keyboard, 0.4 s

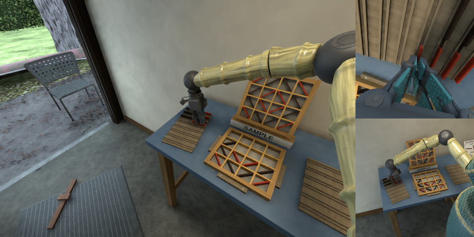R 96 552 640, 18 98 -9, 45 0 89, 5. Base. Camera 609, -3 64 77, 100 4 0

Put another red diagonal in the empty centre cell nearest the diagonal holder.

> d59 r12 s52 i1 q11 j2 x5
